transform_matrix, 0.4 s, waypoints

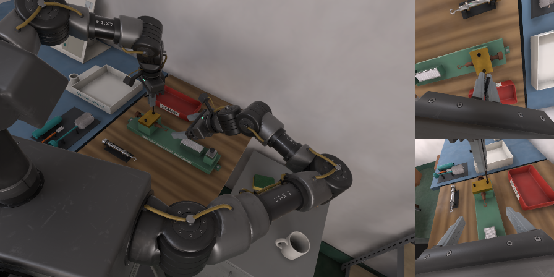R 506 -150 128, 21 74 -64, 96 -28 0, 92. L 565 -11 143, 0 0 -100, 70 71 0, 5. Base. Camera -79 -260 790, 64 2 -76, 21 -96 16
right matrix: 0.177 0.961 0.214 0.506 0.617 -0.278 0.737 -0.150 0.767 0.001 -0.642 0.128; gripper: 0.092
left matrix: -0.709 0.705 0.001 0.565 0.705 0.709 0.000 -0.011 -0.001 0.000 -1.000 0.143; gripper: 0.005
base: 0.000 0.000 0.000

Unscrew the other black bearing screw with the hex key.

right matrix: 0.178 0.961 0.213 0.506 0.616 -0.278 0.737 -0.150 0.767 0.000 -0.642 0.127
left matrix: -0.972 -0.235 -0.003 0.564 -0.235 0.972 -0.001 -0.017 0.003 0.000 -1.000 0.141; gripper: 0.000
